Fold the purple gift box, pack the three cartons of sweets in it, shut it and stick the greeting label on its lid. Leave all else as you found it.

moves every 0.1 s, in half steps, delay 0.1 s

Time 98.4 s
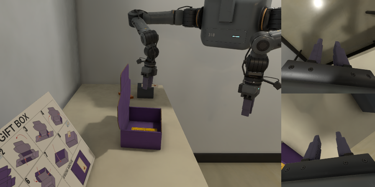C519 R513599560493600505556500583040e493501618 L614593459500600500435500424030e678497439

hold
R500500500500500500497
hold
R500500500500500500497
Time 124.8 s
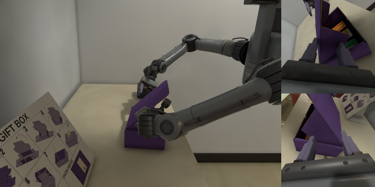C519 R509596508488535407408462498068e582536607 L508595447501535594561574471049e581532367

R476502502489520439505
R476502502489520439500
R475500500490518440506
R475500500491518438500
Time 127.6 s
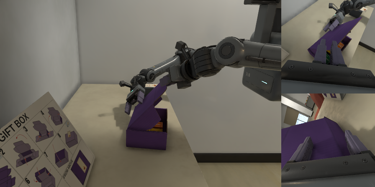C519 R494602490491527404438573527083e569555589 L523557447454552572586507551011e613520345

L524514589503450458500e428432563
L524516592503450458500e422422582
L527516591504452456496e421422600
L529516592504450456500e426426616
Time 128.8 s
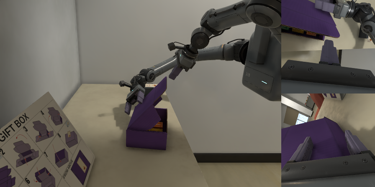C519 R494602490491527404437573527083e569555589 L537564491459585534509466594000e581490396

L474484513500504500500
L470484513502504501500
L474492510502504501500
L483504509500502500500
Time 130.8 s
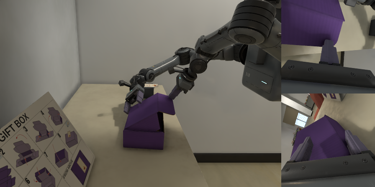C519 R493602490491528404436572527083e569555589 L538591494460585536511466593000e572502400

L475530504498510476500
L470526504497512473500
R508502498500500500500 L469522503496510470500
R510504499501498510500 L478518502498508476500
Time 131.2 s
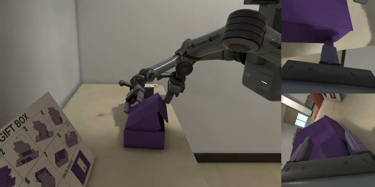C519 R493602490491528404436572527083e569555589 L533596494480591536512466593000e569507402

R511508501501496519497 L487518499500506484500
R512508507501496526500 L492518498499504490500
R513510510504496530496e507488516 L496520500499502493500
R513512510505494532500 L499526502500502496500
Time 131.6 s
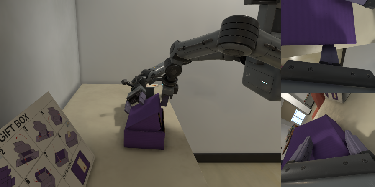C519 R495603491489527404425560526083e570555591 L530600494493593535511466593000e567511405

R513514505506492531500 L503532499499502497500
R511514501505494519500 L501522498499500497500
R506510501
hold
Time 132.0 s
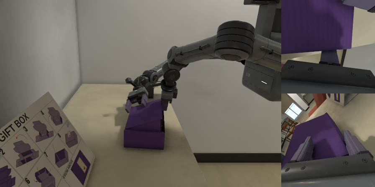C519 R496604492487527405414545524079e571553592 L531605495496594535511466593000e565514407

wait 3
L514478492
L525456484e516464475
L516434475
L503428470
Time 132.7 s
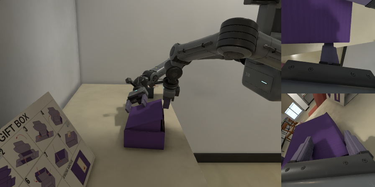C519 R496604492487527405414546524079e571553592 L534601493496594535511466593000e567511404

L478450465500498500500
L457482462
L448500466500498500500
L449506469500496500500
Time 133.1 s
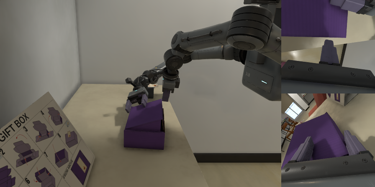C519 R496604492488527404414546524079e571553592 L529590486495594535510466593000e570506398

L462516474
L477526480500498500500
L494538490
L508546498
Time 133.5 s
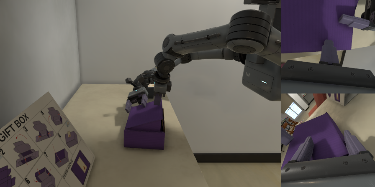C519 R496604492488527404414546524079e571553592 L520593480494593535508465593000e570508398

L512550500
L512548500e495516502
L507538499e495512504
L504528500
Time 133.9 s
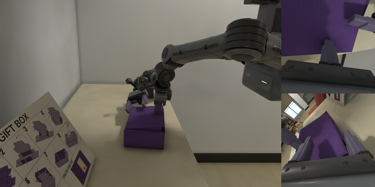C519 R496605492488528405414545524079e571553592 L522603479494593535508465593000e568513397

L503522499
L502516501
hold
L502504501
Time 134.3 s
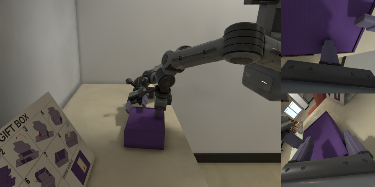C519 R496605492488528405414545524079e571553592 L522608479494593535508465593000e567515397

hold
hold
R500486541498498495504 L502470501
R500472582499498490507 L502438501
R499466600499498490500 L499422502
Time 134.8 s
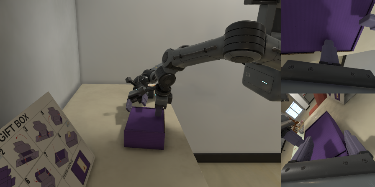C519 R496603498489527404415548523079e572552594 L522604479494593535508466594000e568514397

R499470591499498490500 L499430502
R500482553 L501456498
R500494516 L501486498
R501500498
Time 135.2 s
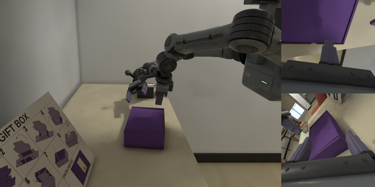C519 R496597513491527404418552522086e577548601 L522592479494593535508465593000e571507396

hold
hold
hold
hold
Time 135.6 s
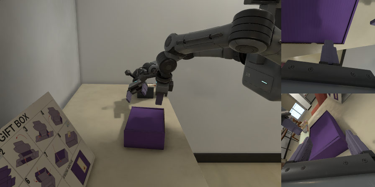C519 R496597513492527404418552522086e577548601 L522592479494593535508465593000e571507396

hold
B500506493
B501517480
B503529465
B504539453
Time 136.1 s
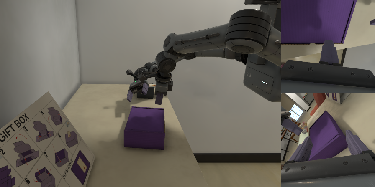C519 R498597515488528405419552526086e580548600 L522592481496593535512465593000e568507395

L498498495 B505548442
B506555435
B507559430
B507560428
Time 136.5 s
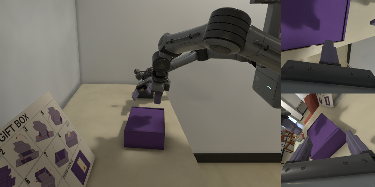C519 R504597521470527408425552540086e599548591 L521592482502593535529465589000e552507391

B507559428
B506555433
B505549441
B504541451
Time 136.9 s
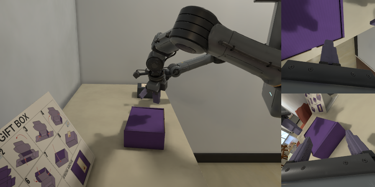C519 R512598526452527417435552555086e620548574 L521592484510594534547466581000e531507389

B503532462
B502520475
B501508489
hold
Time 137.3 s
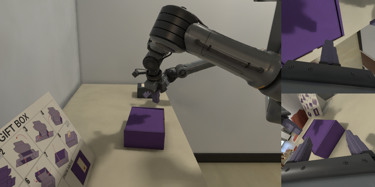C519 R515598527443527422441552561086e630548562 L520592485513594533555466576000e520507389

hold
hold
hold
hold
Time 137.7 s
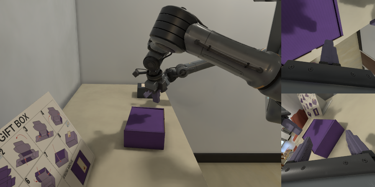C519 R516597528444527422441552561086e630548563 L521592486513593533555465576000e519507390

hold
R518504549482520495490 L486500483493490501510
R534508599464540487481 L472500464487482502512
R546514622457548483500 L470500456486478501500
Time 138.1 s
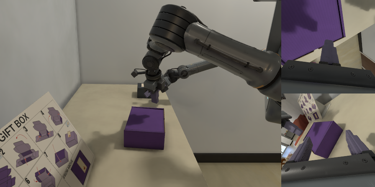C519 R518598535437522426449560562085e633550563 L518592483511595530551468580000e519507389

R544512621456548485478 L470500456483478502515
R543514620458548485500 L465498455483478502500
R543512620458546485490 L464498457483478502506
R544514621457546487500 L467498456483478502500
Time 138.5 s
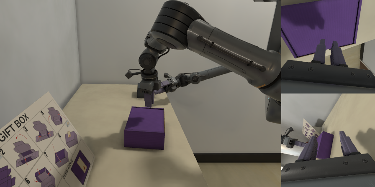C519 R528601561415511448479583551050e652559564 L511591473506598520537479590024e520505387

R544516621458548485491 L469498457483478502506
R544516621458548485500 L467498456485478503500
R544516621458548485490e536498497 L467498456485478503506e507486504
R547518620458548485500 L467498456483478502500
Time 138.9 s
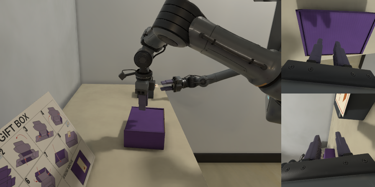C519 R538604588403508478503597525031e663563563 L504591464502600509521491597036e521503387

R545516612459544486500 L471498461486480501500
R528512568475526491500 L484500475490488501500
R508504523493510496500
L498500499
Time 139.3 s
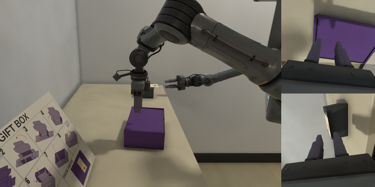C519 R546607607401514501514599500028e669562563 L499591457500600500510500600036e522501388

hold
L500500500
hold
R484502500
R455506502
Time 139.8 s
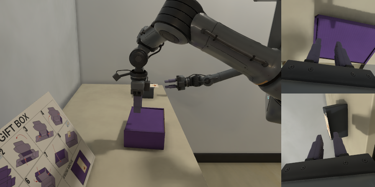C519 R545607607401514501514599500028e669562563 L499591457500600500510500600036e522501388

R439508503499502502500
R449506501
R463504500
R471506502
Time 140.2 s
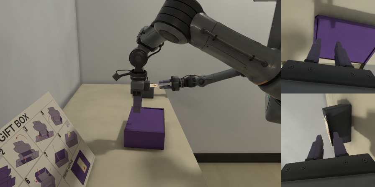C519 R535608607401513502513599499028e660566562 L499591457500600500510500600036e522501388

R477506501
hold
hold
R502500501501500498472
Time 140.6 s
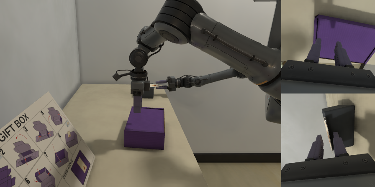C519 R530609608401513502513599499028e655567562 L499591457500600500510500599036e522501388

R502500501
hold
hold
hold
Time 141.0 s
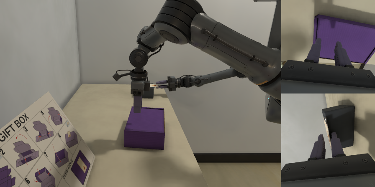C519 R530609608401514502514599500013e655567562 L499591457500600500510500599036e522501388

hold
hold
hold
R501488498 L501500503
R503470499500500500500 L500502504
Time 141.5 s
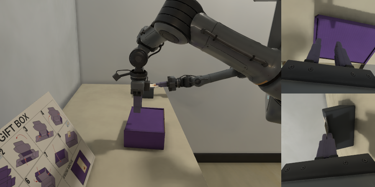C519 R530609608401514502514599500000e655567562 L499591457500600500510500600036e522501388

R507454499 L499502506
R513446498 L499502506
R513440480 L499502506
R513444457 L499502506
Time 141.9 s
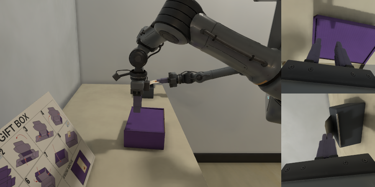C519 R531600607401514502514599500000e660563563 L499591458500600500510500599036e522501390

R503466421 L500502504
R493488390500502500500e532484500 L500502504
R485498375e523488499 L498502503
R485498375499502502500 L497502505
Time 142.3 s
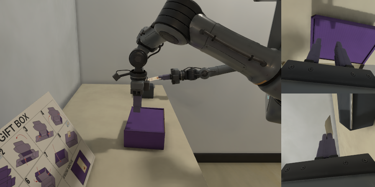C519 R532592591401514503514599500000e669557564 L499591459500600500510500599036e522502391

R487500376 L499502506
R489502377500502500500 L499502506
R487500376 L499502506
R484500377500502500500 L497502505
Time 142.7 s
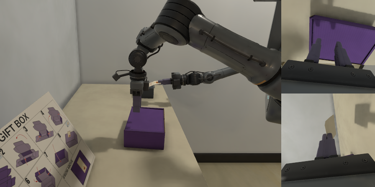C519 R529592564401514505514599499000e670558563 L498592461500600500510500599036e522502392

R486500378 L497502505
R487500376e460534494 L499502506
R487500376500502500500e449542490 L500502504
R486498378e442554481 L499502506
